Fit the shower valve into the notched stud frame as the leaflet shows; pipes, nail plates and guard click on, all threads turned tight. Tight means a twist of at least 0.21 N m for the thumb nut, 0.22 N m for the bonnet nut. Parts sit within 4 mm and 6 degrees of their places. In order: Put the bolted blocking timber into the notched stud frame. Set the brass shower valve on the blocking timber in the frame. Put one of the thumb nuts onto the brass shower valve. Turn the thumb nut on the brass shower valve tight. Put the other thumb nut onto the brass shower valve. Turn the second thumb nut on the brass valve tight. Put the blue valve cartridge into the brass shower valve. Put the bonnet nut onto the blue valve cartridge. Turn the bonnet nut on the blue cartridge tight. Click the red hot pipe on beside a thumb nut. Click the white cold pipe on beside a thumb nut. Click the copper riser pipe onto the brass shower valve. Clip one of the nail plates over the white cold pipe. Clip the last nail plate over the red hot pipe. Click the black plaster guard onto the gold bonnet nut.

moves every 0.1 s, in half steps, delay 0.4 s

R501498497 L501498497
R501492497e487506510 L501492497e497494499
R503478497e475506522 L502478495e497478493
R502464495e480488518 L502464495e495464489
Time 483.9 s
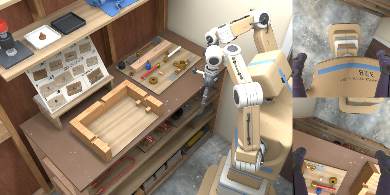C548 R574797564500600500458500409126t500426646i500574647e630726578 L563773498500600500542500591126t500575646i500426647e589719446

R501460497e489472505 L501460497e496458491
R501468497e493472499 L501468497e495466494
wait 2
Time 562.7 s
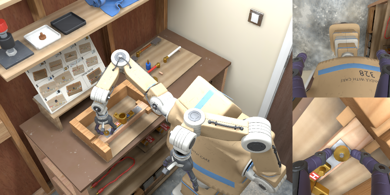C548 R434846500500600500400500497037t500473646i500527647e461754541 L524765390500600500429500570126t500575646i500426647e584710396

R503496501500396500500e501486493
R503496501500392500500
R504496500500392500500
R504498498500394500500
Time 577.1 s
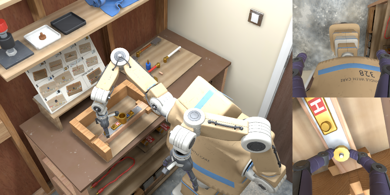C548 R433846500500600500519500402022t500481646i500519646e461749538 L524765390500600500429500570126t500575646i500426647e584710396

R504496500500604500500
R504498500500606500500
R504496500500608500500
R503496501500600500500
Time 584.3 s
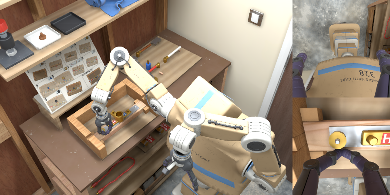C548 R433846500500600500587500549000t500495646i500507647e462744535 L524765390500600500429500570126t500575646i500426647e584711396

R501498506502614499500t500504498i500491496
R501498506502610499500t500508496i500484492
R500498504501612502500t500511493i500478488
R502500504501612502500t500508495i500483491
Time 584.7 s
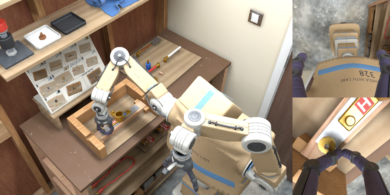C548 R433846499500600500595500470000t500496646i500508647e461747537 L524765390500600500428500570126t500575646i500426647e584710396

R502498504500610500500t500500499i500493497
R503498501500612500500t500498500i500497499e496510502
R503498501500610500500
R504496498500610500500
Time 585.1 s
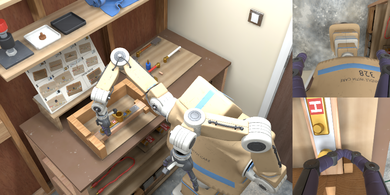C548 R433846500500600500544500410000t500497644i500508647e461749538 L524765391500600500429500570126t500575646i500426647e583710396

R504496498500612500500
R503498501500612500500
R503498501500612500500
R503496501501586502500
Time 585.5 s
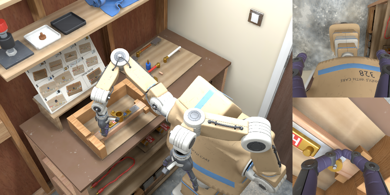C548 R433847500500600500465500406000t500494645i500508647e461751539 L524765390500600500429500570126t500575646i500426647e584710396

R504496498501544502500
hold
hold
hold
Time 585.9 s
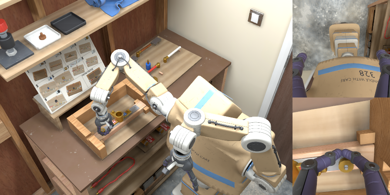C548 R433847500500600500408500460000t500494645i500508647e461754540 L524765390500600500429500570126t500575646i500426647e584710396

R503476501500500500500t500502499
R503454501i500497498e514470496
R502448499e518456492
R504456498e517456488
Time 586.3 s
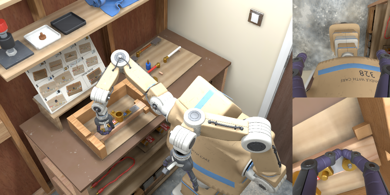C548 R433847500500600500405500470000t500494645i500508647e460754540 L524765390500600500429500570126t500575646i500426647e584710396

R504472500e509470491
hold
hold
Ri500496499
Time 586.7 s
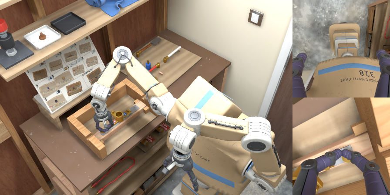C548 R433838500500600501404500470000t500494645i500508646e464746539 L524765390500600500429500570126t500575646i500426647e584711396

R500496500i500497499
R490500507t500495501i500503500
R481506515t500483501i500515501
R477510517t500476501i500522501
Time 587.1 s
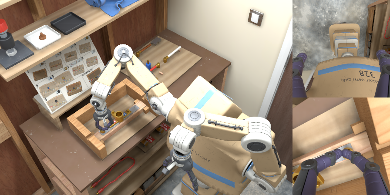C548 R433837500500600500404500470000t500494645i500508646e465745539 L524765390500600500429500570126t500575646i500426647e584710396

R479508516t500480500i500520501
R487504510t500490500i500512500
Ri500504500
hold
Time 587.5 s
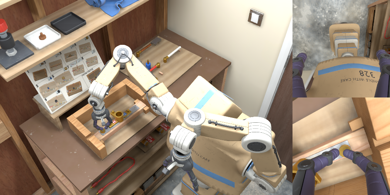C548 R429838503500600500404500470022t500479646i500519647e463746538 L524765390500600500429500570126t500575646i500426647e584710396

hold
Rt500501500
hold
Ri500499499
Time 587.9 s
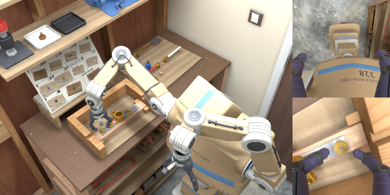C548 R427839504500600500404500470044t500469646i500530647e463747538 L524765390500600500429500570126t500575646i500426647e584710395

Rt500501500
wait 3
R503504503500512500500
R503514503498524501500
R503526503498524501500
R505530502500516500500
R504524500500508500500
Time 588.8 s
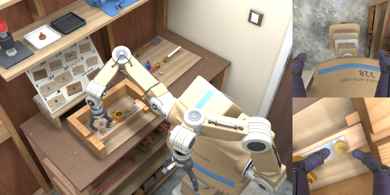C548 R427839504500600500404500471041t500471646i500528646e463747538 L524765390500600500429500570126t500575646i500426647e584710396

R503514501500504500500
hold
hold
hold
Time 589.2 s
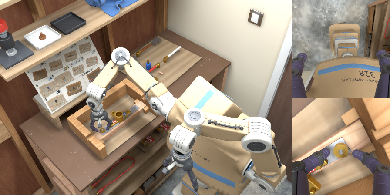C548 R427845504500600500401500485041t500471646i500529646e461751539 L524765390500600500429500570126t500575646i500426647e584710396

Rt500504500i500496500
hold
Rt500504500i500496500
Rt500504500i500496500
Rt500504500i500496500
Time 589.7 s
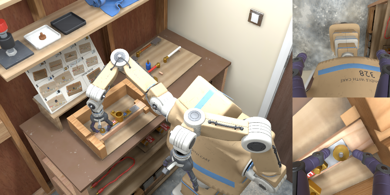C548 R427846504500600500401500487040t500471646i500528646e461752539 L524765390500600500429500570126t500575646i500426647e584710396

Rt500504500i500496500
Rt500504500i500501500
Rt500504500
Rt500502499i500496499
Rt500506498i500487497
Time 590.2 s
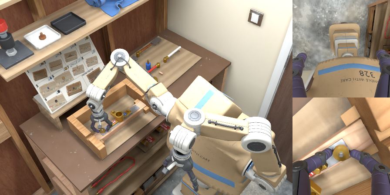C548 R427846504500600500401500486030t500477646i500524646e461752539 L524765390500600500429500570126t500575646i500426647e584710396

Rt500511495i500479493
Rt500513495i500478492
R504498500500502500500t500513495i500478492
R504498500500512500500
R504498500500520500500
R503498503502516499500
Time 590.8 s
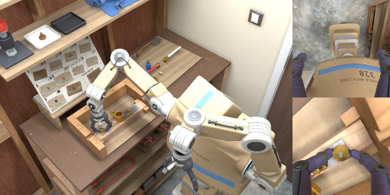C548 R427846504500600500401500486027t500479645i500523646e461752539 L524765390500600500429500570126t500575646i500426647e584710396

R503498503
hold
hold
Rt500507498i500489497
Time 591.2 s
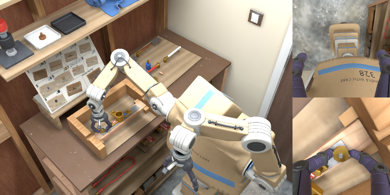C548 R427846504500600499400500495027t500480645i500523647e461752540 L524765390500600500429500570126t500575646i500426647e584710396

Rt500499500i500499500
Rt500498500i500502500
Rt500496500i500504500
hold
Rt500498500
Ri500500499
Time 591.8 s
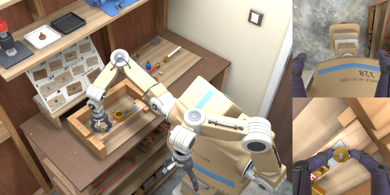C548 R427846504500600500400500496028t500479645i500523647e461752540 L524765390500600500429500570126t500575646i500426647e584710396

Rt500499500i500499500
R504496500498476501500
R503496501498434501500
R503496501501404502500t500498501
R502496499501394502500e499484487
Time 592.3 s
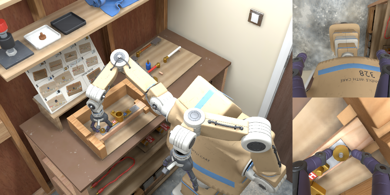C548 R427847504500600500400500496034t500476645i500526646e460752540 L524765390500600500429500570126t500575646i500426647e584710396

R502496499500392500500
R502498499500392500500i500501500
R503498501498392501500
R503498501498392501500
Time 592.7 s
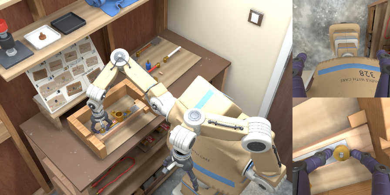C548 R427846504500600500415500448034t500475645i500526647e461750538 L524765390500600500429500570126t500575646i500426647e584710396

R503498501500392500500t500499500e498482486
R503498501500392500500
R504498498500392500500
R504496500498394501500
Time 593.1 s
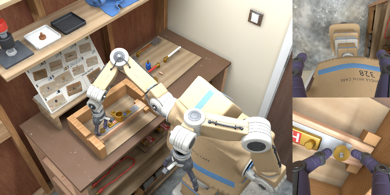C548 R427846504500600500477500403036t500474646i500526647e461747537 L524765390500600500429500570126t500575646i500426647e584711396

R504496500498408501500
R503496501501436502500
R503496501501466502500
R502496499500486500500
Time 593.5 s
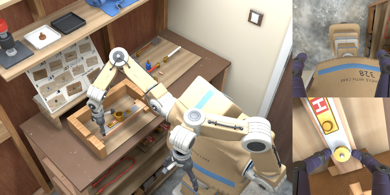C548 R427847504500600500552500415037t500474646i500527647e461743534 L524765390500600500429500570126t500575646i500426647e584710396

hold
hold
R504496498
R505498496
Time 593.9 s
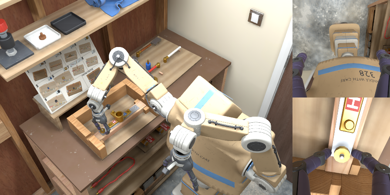C548 R427846504500600500582500443037t500474646i500527647e461742533 L524765390500600500429500570126t500575646i500426647e584710396

hold
hold
hold
Rt500504500i500495500
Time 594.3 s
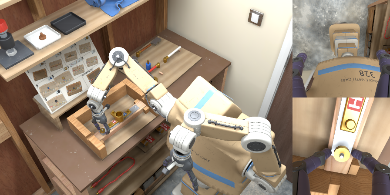C548 R427847504500600500582500443037t500474646i500527647e461742533 L524765390500600500429500570126t500575646i500426647e584710396

hold
Rt500504500i500495500
Rt500504501i500495500
Rt500504500i500495500
Rt500499500i500495500
Rt500506498i500490497
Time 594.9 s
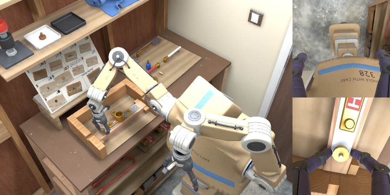C548 R427847504500600500582500443030t500477646i500523647e461742533 L524765390500600500429500570126t500575646i500426647e584710396

Rt500520492i500473487
Rt500532485i500459475
Rt500534482i500454470
hold
hold
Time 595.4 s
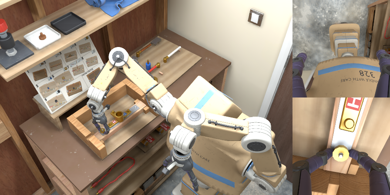C548 R428847504500600500582500443025t500479646i500520647e461742533 L524765390500600500429500570126t500575646i500426647e584710396

R503496501501544502500
R503496501501588502500
R502496499500608500500e499510507
R504496500500606500500
R511498504502592499500
R517498508504578498500t500534482i500452468
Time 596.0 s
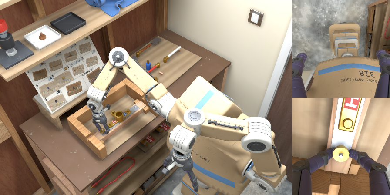C548 R427847504500600500568500426023t500481645i500520647e461744534 L524765390500600500429500570126t500575646i500426647e584710396

R513494505502564499500t500521488i500471480
R507496501500560500500
R506496499499560498500t500489506i500509508
R507498497499554498500t500488505i500508507
